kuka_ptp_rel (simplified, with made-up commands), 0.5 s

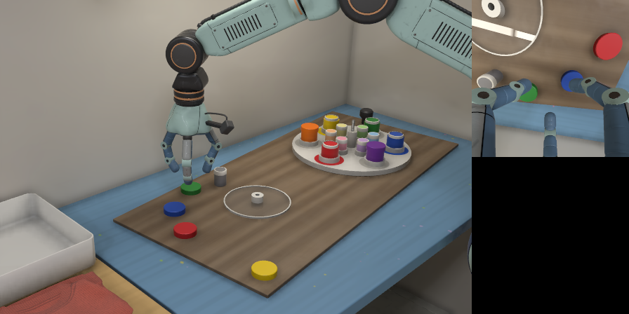R joints -27 49 60 -5 63 -39, 557 293 87, 0 1 -100, 38 92 1, 58, tips 0 -37 146, 32 18 146, -32 18 146. Torso joints 230. Base. Camera -228 1122 628, 57 -71 -41, -78 -63 1

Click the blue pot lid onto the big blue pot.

PTP_REL {A1 -2.96, A2 4.85, A3 -8.45, A4 -0.37, A5 3.80, A6 2.83}
GRIP(58.2)
